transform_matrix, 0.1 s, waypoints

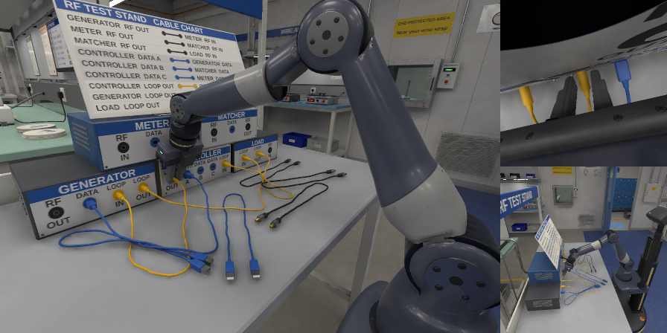R 671 89 60, 43 -1 -90, 0 -100 1, 22. Base. Camera 86 426 319, 63 -71 -33, -74 -67 2
matrix: 0.903 0.002 0.429 0.671 0.006 -1.000 -0.008 0.089 0.429 0.010 -0.903 0.060; gripper: 0.022
base: 0.000 0.000 0.000

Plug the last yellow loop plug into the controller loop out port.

matrix: 0.902 0.003 0.432 0.670 0.005 -1.000 -0.004 0.090 0.432 0.005 -0.902 0.062
